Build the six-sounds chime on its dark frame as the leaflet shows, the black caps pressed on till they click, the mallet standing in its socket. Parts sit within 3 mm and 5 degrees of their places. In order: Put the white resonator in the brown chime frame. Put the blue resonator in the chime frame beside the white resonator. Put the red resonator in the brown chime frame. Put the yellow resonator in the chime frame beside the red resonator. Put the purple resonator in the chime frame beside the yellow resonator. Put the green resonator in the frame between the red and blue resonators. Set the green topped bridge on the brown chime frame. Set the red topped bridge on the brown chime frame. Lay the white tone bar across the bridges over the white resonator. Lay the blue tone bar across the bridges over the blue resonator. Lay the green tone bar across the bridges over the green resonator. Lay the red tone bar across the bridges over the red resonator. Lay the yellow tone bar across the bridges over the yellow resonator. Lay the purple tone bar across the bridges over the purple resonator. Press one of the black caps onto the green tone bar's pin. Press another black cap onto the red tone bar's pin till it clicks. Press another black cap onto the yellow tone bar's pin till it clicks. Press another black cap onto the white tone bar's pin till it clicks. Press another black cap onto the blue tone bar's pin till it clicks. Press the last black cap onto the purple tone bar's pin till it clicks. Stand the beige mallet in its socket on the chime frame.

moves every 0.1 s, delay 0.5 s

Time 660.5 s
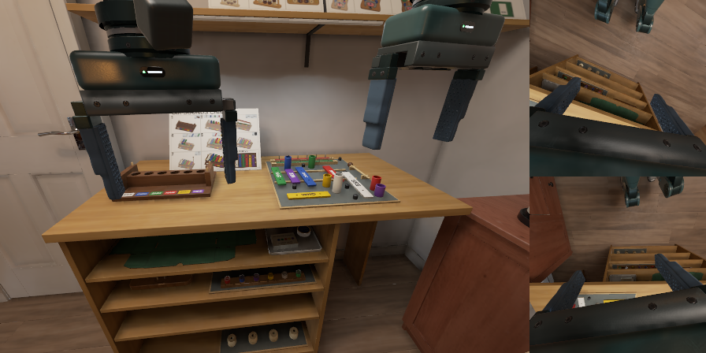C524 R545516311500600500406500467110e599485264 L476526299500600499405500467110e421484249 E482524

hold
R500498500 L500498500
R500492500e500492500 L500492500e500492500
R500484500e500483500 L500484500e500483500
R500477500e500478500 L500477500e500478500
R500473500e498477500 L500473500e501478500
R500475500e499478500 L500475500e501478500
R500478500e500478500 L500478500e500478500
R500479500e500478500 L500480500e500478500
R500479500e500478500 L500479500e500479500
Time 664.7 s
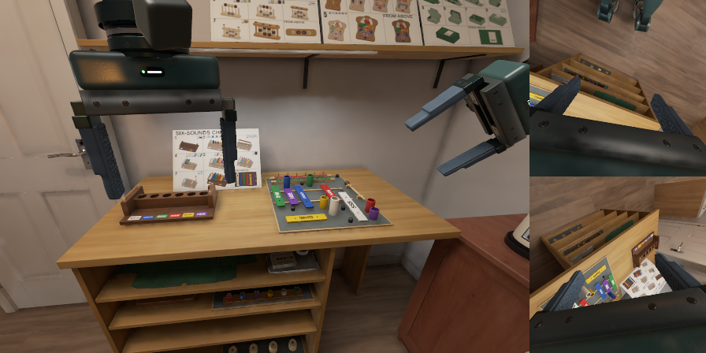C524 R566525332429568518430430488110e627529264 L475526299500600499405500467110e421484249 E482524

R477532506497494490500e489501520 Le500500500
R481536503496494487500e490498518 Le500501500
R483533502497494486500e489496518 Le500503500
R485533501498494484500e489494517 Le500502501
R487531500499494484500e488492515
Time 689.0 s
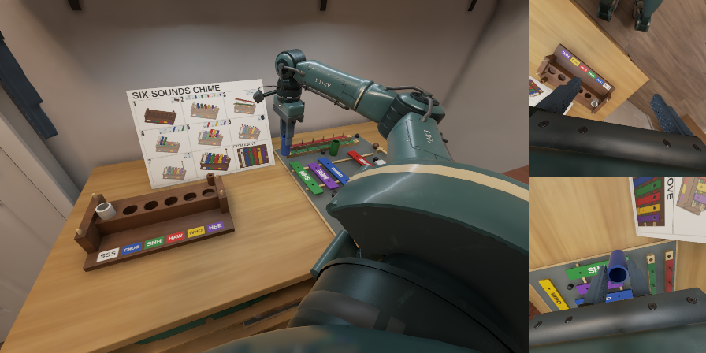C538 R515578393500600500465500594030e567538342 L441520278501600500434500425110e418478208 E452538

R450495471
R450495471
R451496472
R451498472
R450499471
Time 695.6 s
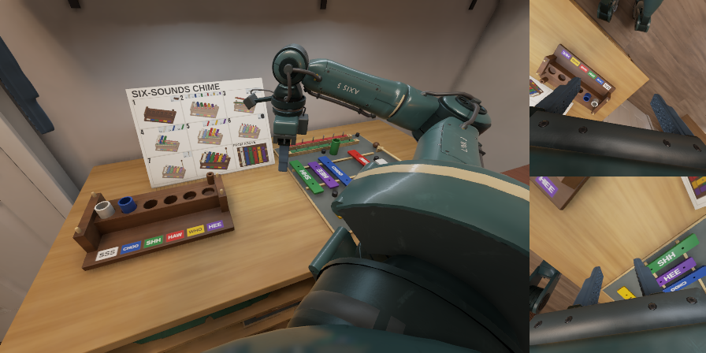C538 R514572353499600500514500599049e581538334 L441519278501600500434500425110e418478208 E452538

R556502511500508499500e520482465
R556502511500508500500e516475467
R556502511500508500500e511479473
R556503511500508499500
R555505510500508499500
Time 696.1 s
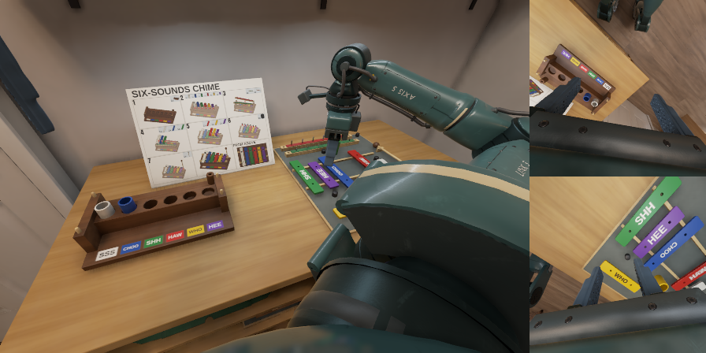C538 R540572359499600500527500596049e598540317 L441519278501600500434500425110e418478208 E452538

R555506510500508500500
R555507510500508500500
R555508510501508499500e502502495
R555509511501508499500e500503501
R554512511500508499500e499505504
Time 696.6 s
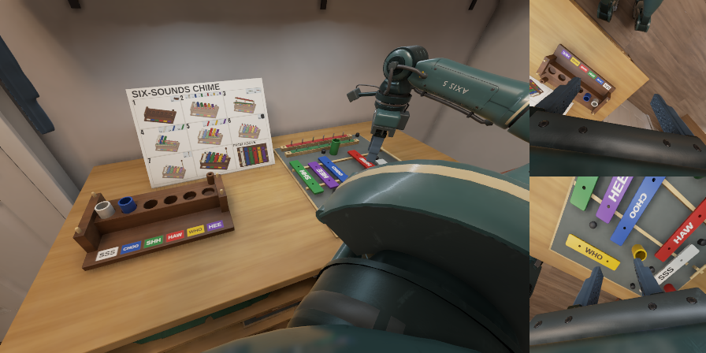C538 R573573366500600500542501591049e606531301 L441519278501600500434500425110e418478208 E452538

R552514510500507499500
R549519510500507499500
R544523509500506499500
R530524507500504500500
R515523504501502500500
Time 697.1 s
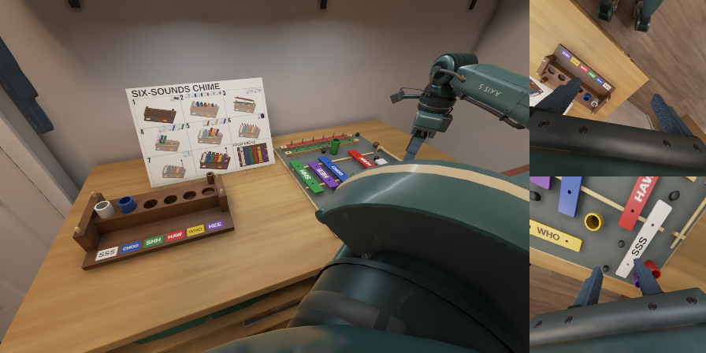C538 R602577372499600500555500583049e608530297 L441519278501600500434500425110e418478208 E452538

R505515502501501499500
hold
hold
hold
R498506501
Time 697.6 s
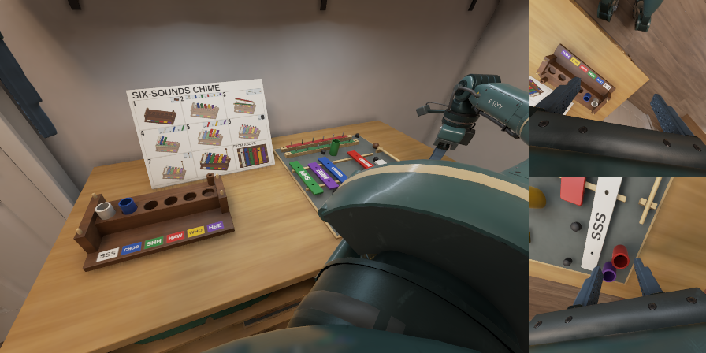C538 R623588376499600499563501577049e605534304 L441520278501600500434500425110e418478208 E452538

R498513501
R498516501
R499514501e500508503
R499508500
hold
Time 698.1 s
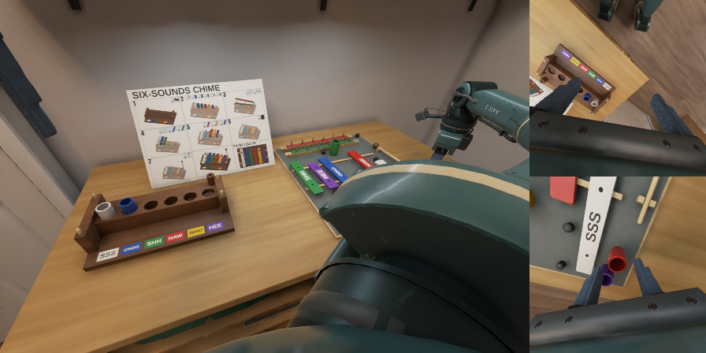C538 R625592377500600500564500577049e605535304 L441520278501600500434500425110e418478208 E452538

hold
R500500500500500500475
hold
hold
hold
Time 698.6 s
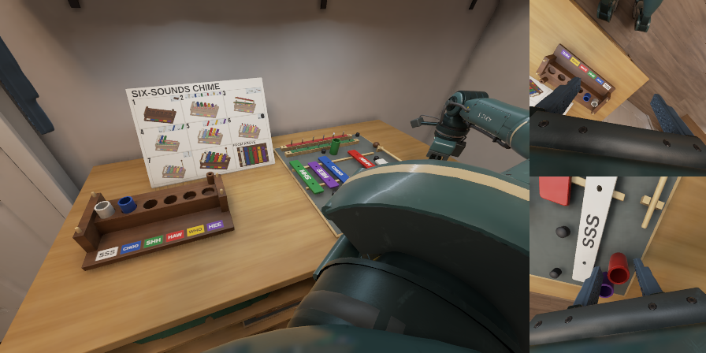C538 R624597377500600500564500577049e605537304 L441519278501600500434500425110e418478208 E452538

hold
hold
hold
hold
R498491500
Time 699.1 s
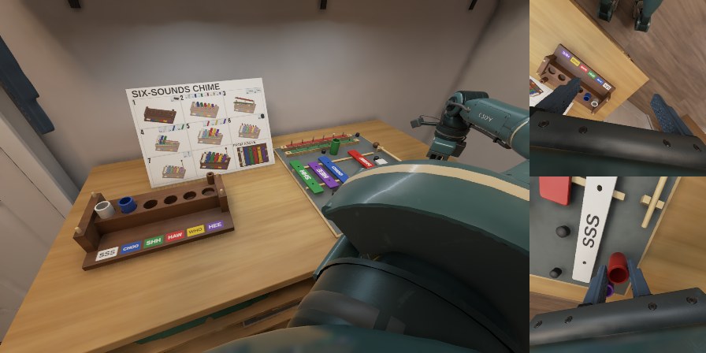C538 R624597377500600500564500577030e605537304 L441519278501600500434500425110e418478208 E452538

R493481499500499500500
R480476496499496500500
R466475494499494501500
R455478492500493501500
R450482491500492500500e504497488
R447485491500492500500e502499494
R446488491499492501500e501501497
R445490490499491501500
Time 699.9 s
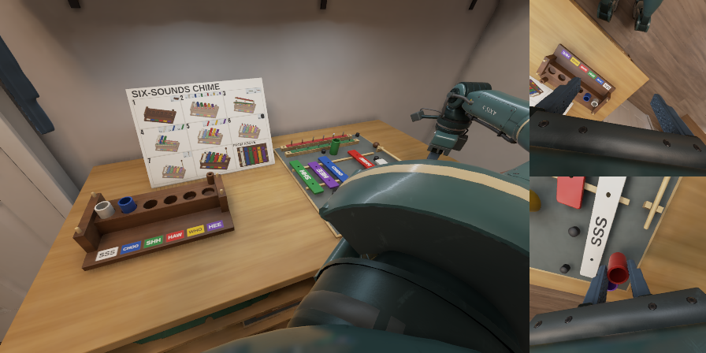C538 R620591376500600500562500578030e606534303 L441519278501600500434500425110e418478208 E452538

R445490491500491501500
R445492491500491501500
R444493491500491501500
R444494491499491501500e493502518
R445494491499491501500e491505522
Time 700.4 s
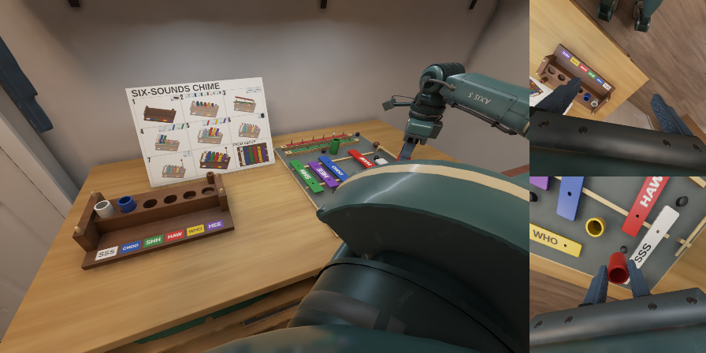C538 R594581371501600500550500586030e608532298 L441519278501600500434500425110e418478208 E452538

R445494491500491500500e488505526
R445495490500492500500e486503527
R445496490500492501500e482504530
R445497490500491501500e478506533
R445496491500491500500e474508536
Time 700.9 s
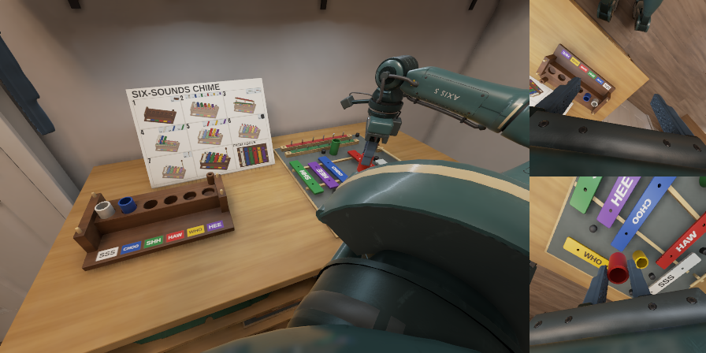C538 R568578366500600500537500593030e605532303 L441519278501600500434500425110e418478208 E452538

R445497491500491500500
R445498491500491501500
R445498490500491501500
R445499490500491500500
R445499490500491500500
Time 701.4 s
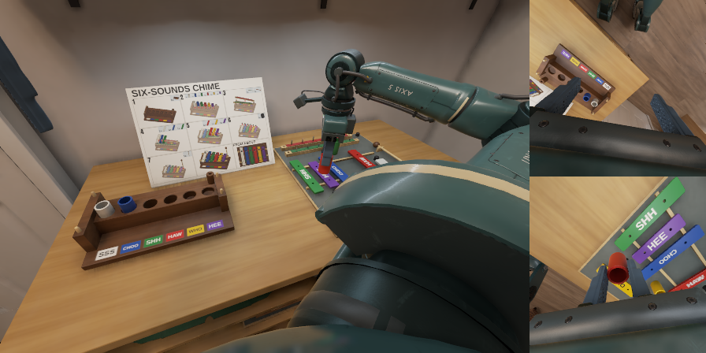C538 R536574360500600500520500598030e597534318 L441519278501600500434500425110e418478208 E452538

R445500491500491500500
R445500491500491501500
R445501490500491501500
R445501490500491500500e448501514
R445502490500492500500e449493510 Le499498500
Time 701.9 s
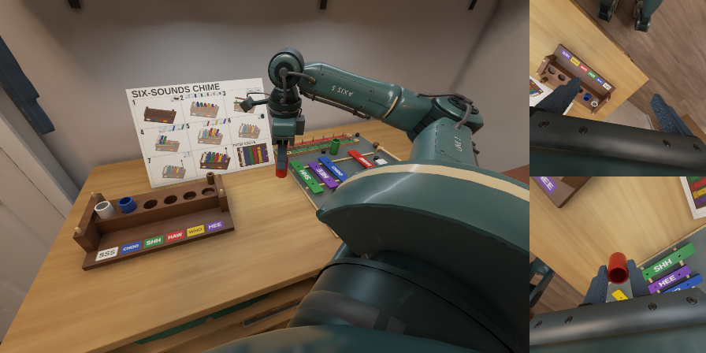C538 R510573355500600500505500600030e577539337 L441519278501600500434500425110e418478208 E452538

R445503490500492501500e449491506
R446505490501491501500e451490503
R446506491501491501500e451491499 Le500501500
R448508492500491501500e451496495
R452511492500492500500
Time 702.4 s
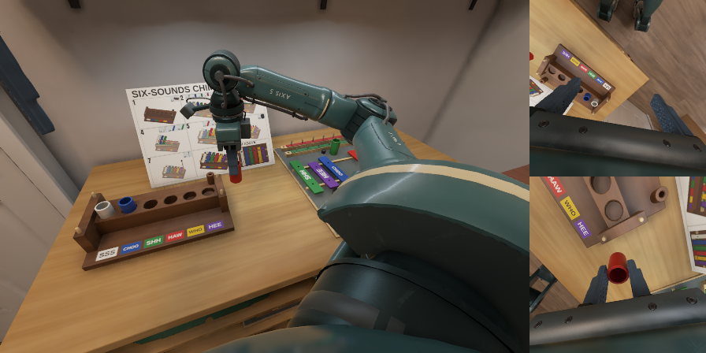C538 R480574349500600499488501599030e549543348 L441519278501600500434500425110e418478208 E452538

R465514494500494501500
R479516496
R491511499500499501500
R498504500
hold
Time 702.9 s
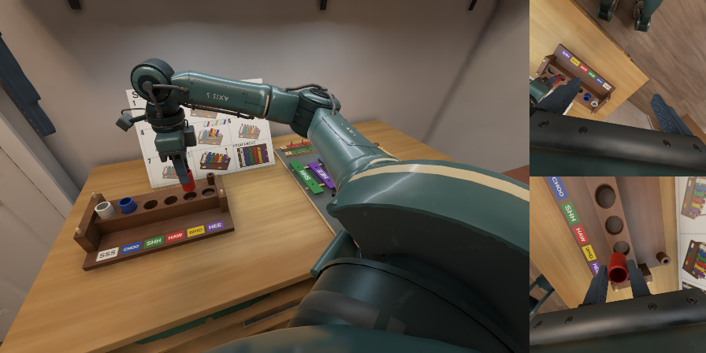C538 R449577343500600499471501596030e522538348 L441520278501600500434500424110e418478208 E452538

hold
R500504501
R500508501501499499500
R500512501
R500513500
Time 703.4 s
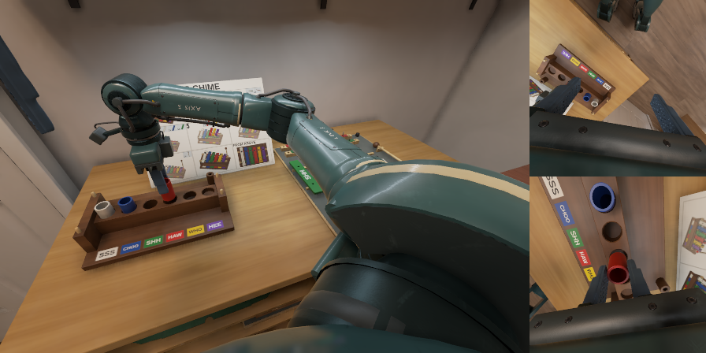C538 R438582341500600499466501594030e512540346 L441519278501600500434500425110e418478208 E452538

R501513500
R501512500
R500511500
R500508500
R500504500
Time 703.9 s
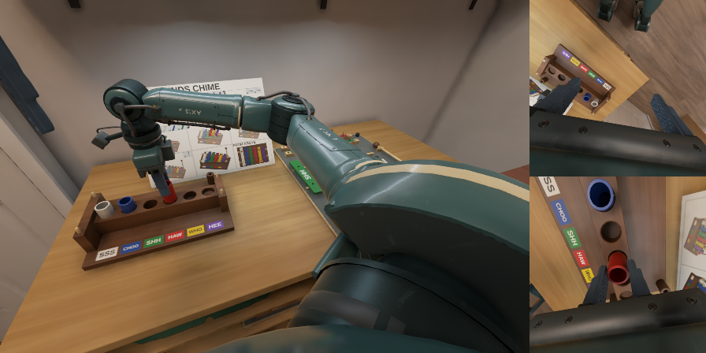C538 R438585341500600500465500594030e512541346 L441519278501600500434500425110e418478208 E452538

hold
hold
R500500500
hold
hold
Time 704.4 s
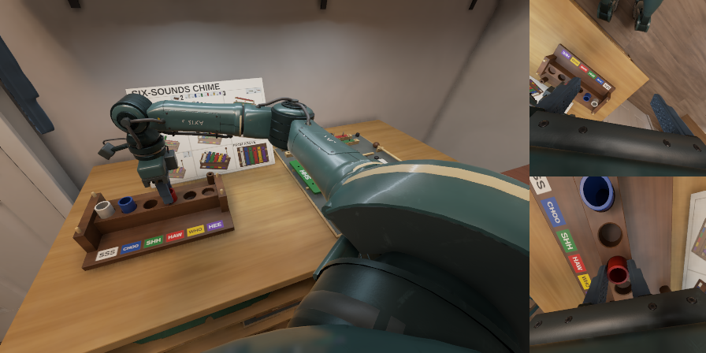C538 R438591341500600500465500594030e512544346 L441519278501600500434500425110e418478208 E452538

hold
R500500500500500500510
R500500500500500500508
hold
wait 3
R500492500
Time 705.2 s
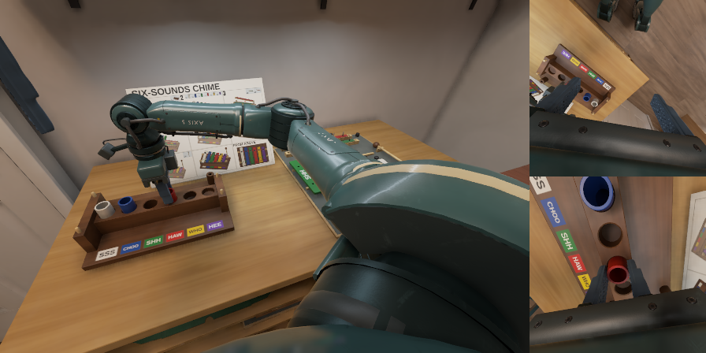C538 R438591341500600500465500594035e512544346 L441519278501600500434500425110e418478208 E452538

R503483501500500500511
R514476503
R528476506
R541482509
R549488511
R553493511
R553495511
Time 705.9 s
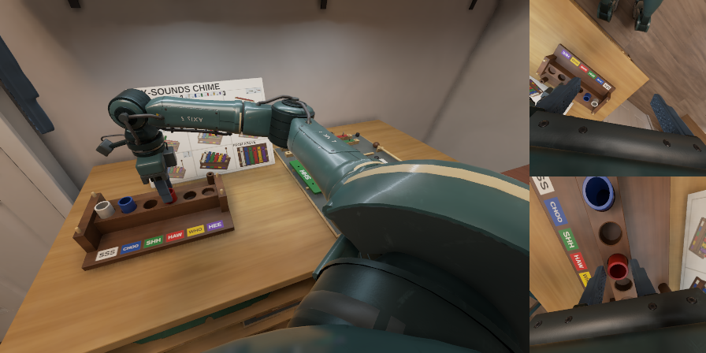C538 R439587341500600500465500594043e513542346 L441519278501600500434500425110e418478208 E452538

R553496511
R554497512
R554498512499500500500
R553498511
R553499511
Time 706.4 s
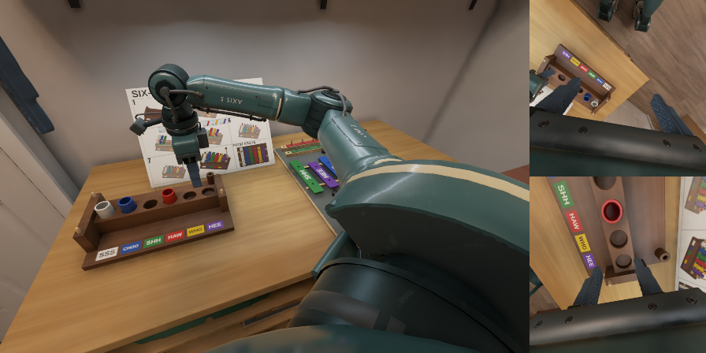C538 R457579345500600501465499594049e533540349 L441519278501600500434500425110e418478208 E452538

R553500511
R554501511
R554501512
R553501512
R553501511
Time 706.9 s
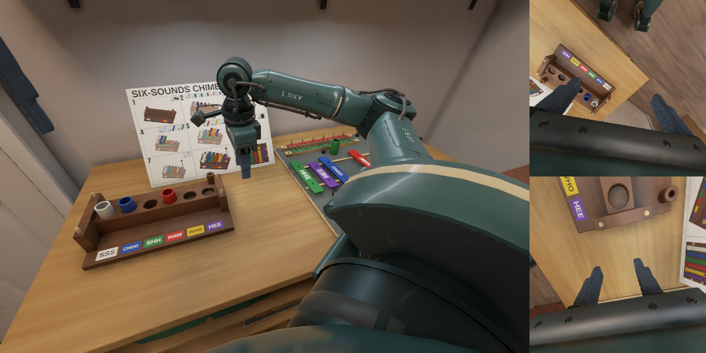C538 R488577353499600500465500594049e561540345 L441519278501600500434500425110e418478208 E452538

R553502511
R554503511e527501471
R553505511e523502471
R553505511
R553506511500501499500
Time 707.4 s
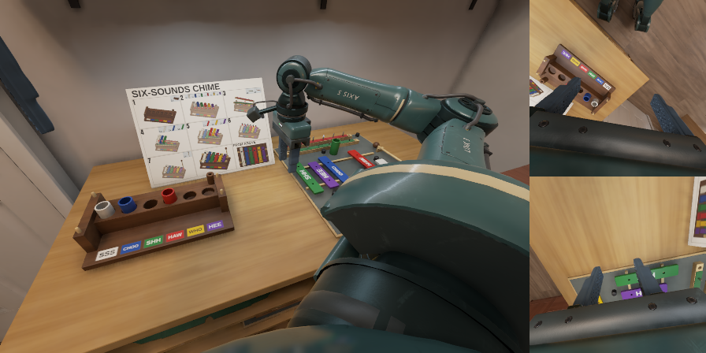C538 R517577359500600500465500594049e585538331 L441519278501600500434500425110e418478208 E452538

R553507512
R553509511
R552512511e509502483
R549515510
R543518509500500500500
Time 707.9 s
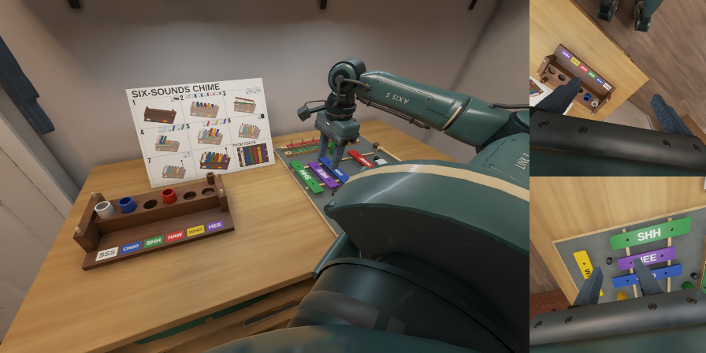C538 R542579365499600500465500594049e599537315 L441519278501600500434500425110e418478208 E452538

R530520506
R517520503
R506513501
hold
hold
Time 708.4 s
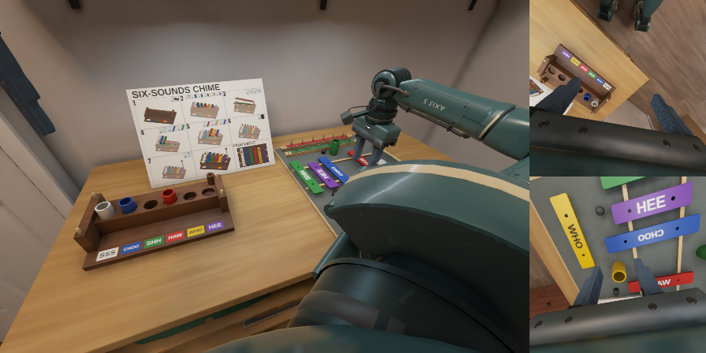C538 R572585372500600500466500594049e605537305 L441520278501600500434500425110e418478208 E452538

hold
R500507500
R499513500
R499516500
R499514500
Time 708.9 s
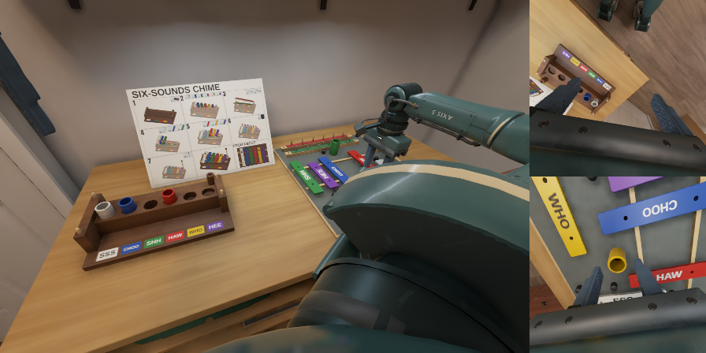C538 R581593374500600500466500594049e606537303 L441520278501600500434500425110e418478208 E452538

R500509499
hold
hold
R500500500500500499475
hold
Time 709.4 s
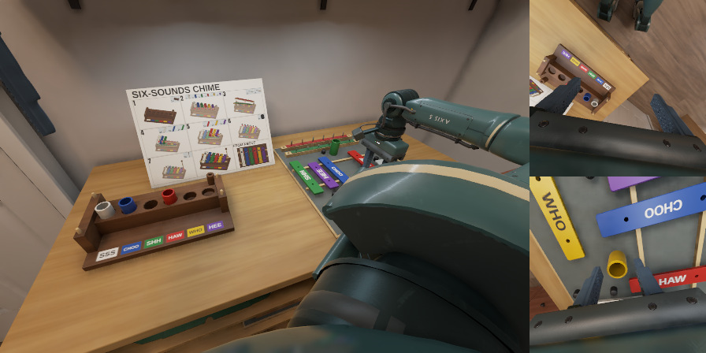C538 R580597374500600500466500594049e606537303 L441520278501600500434500425110e418478208 E452538

hold
hold
hold
hold
hold
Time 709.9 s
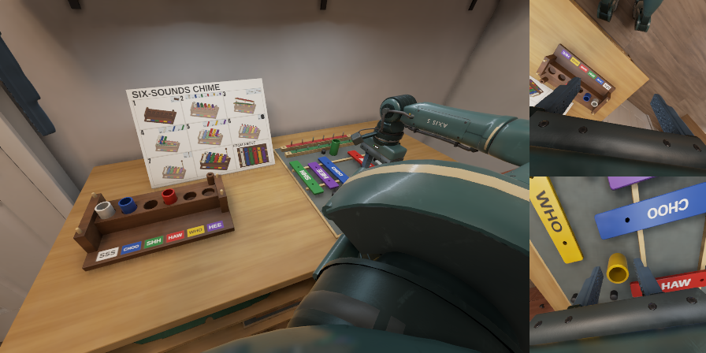C538 R581599374500600500466500594045e606537303 L441520278501600500434500425110e418478208 E452538

hold
R497490500e500503500
R491481498
R477476496
R463476493
R452478491
R448482490e492503517
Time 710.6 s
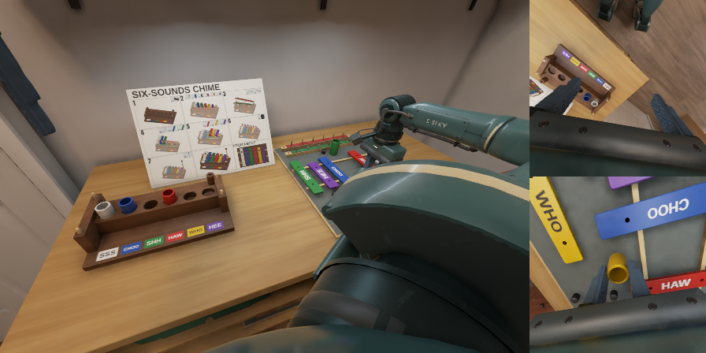C538 R580599374501600500466500594030e606537303 L441520278501600500434500425110e418478208 E452538

R445485489499500501500
R445486489
R445489489
R444490489
R444491489
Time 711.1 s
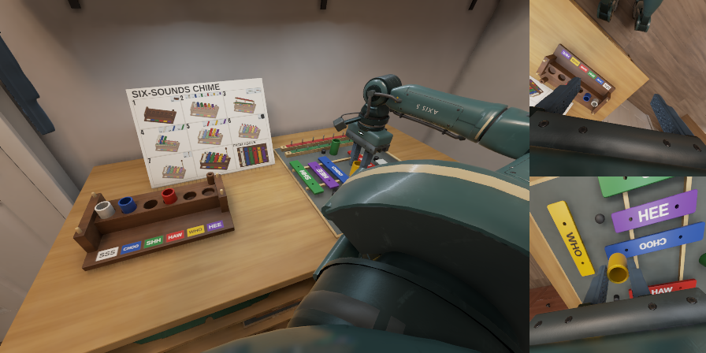C538 R563587370501600500466500594030e604536306 L441519278501600500434500425110e418478208 E452538

R444491489
R444492489
R444493489
R444495489
R444496489
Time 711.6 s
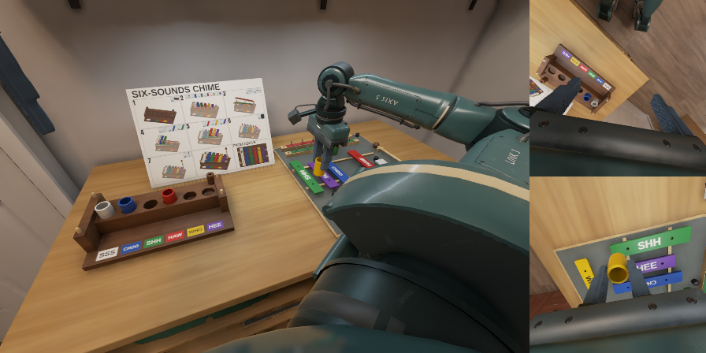C538 R534580364501600499466501594030e596537320 L441519278501600500434500425110e418478208 E452538

R444496489
R443496489e451498522 Le501500500
R444498489
R444500489
R444502489
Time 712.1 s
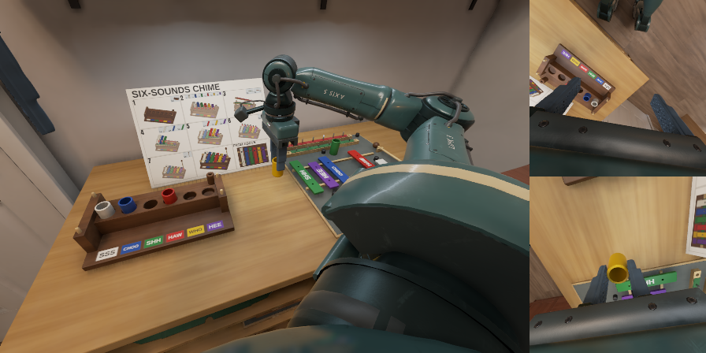C538 R507577358501600499466501594030e577539337 L441519278501600500434500425110e418478208 E452538

R444504489501500501500
R446508489
R451512490
R465517493
R481519496
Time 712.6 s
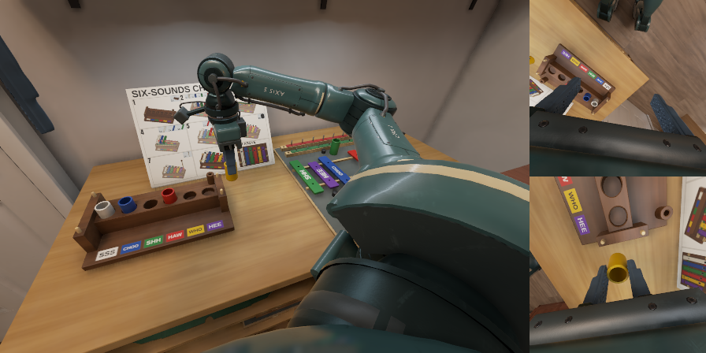C538 R475575351501600499466501594030e550538348 L441519278501600500434500425110e418478208 E452538

R493513499
hold
hold
hold
R500505500
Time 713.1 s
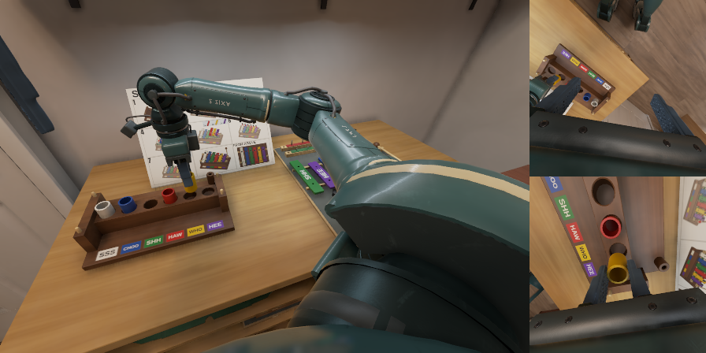C538 R451581345501600499466501594030e525540349 L441519278501600500434500425110e418478208 E452538

R500510500500499499500
R500513500
R499514500
R500513500
R500509500
R500505500
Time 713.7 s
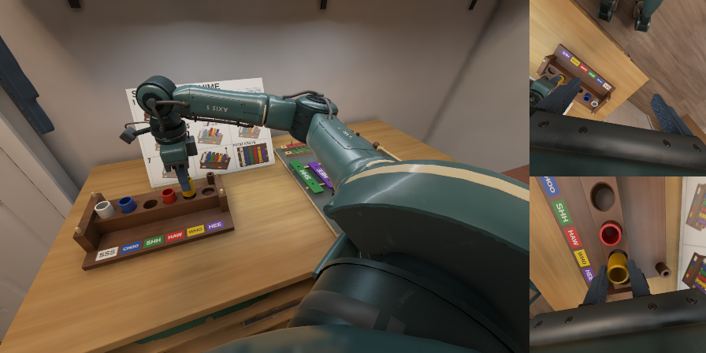C538 R450584345500600499466501594030e524542349 L441519278501600500434500425110e418478208 E452538

hold
hold
R500500500
hold
hold
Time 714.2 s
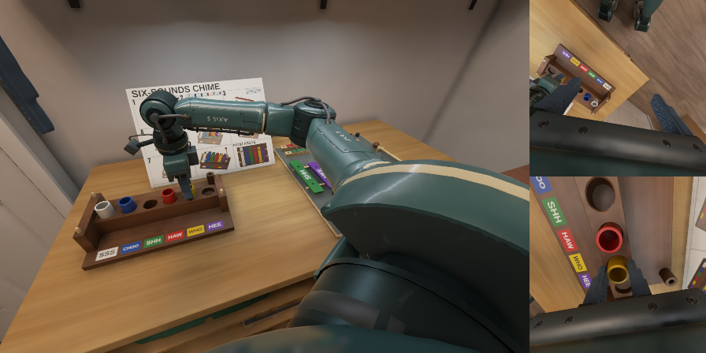C538 R450590345501600499465501594030e524544348 L441519278501600500434500425110e418478208 E452538

hold
R500500500500500500510
R500500500500500500508
hold
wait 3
R500491500
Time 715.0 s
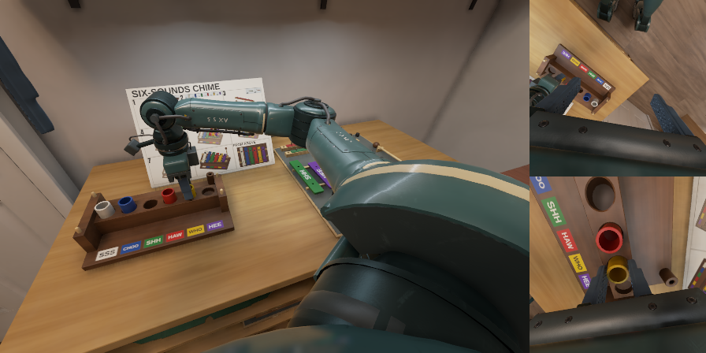C538 R450591345501600499465501594037e524544349 L441519278501600500434500425110e418478208 E452538

R503482501500500500511
R515474502
R530472503
R544477504
R552484505
R555490506
R556493506
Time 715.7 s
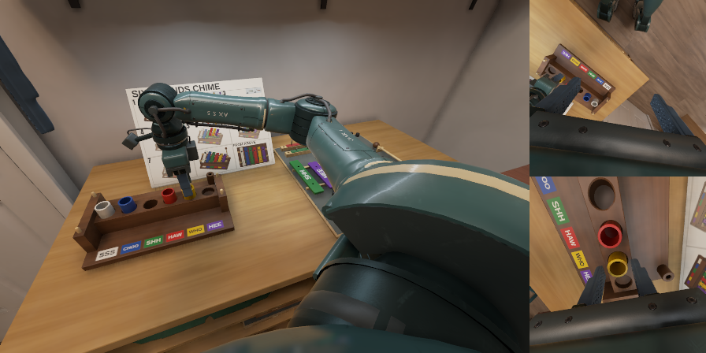C538 R451586345501600499465501594045e524543349 L441519278501600500434500425110e418478208 E452538

R557496505
R557497505
R556498505499501500500
R556500506
R556501506
